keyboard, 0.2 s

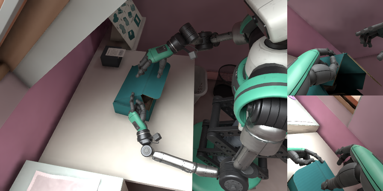R 19 578 573, -27 96 -8, -92 -28 -25, 69, tips 22 8 128, 22 107 124, 4 78 123, -12 63 118, -24 48 101. L -14 707 520, 32 1 95, 84 45 -29, 0, tips 32 -78 95, 29 -110 121, 5 -40 64, -10 -37 59, -22 -37 54. Base. Camera 1539, -1 78 62, 100 2 0

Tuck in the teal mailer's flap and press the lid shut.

R> z27 thumb -2 -3 -1 index -1 -1 1 middle 0 8 0 ring 0 11 0 little -1 21 -2
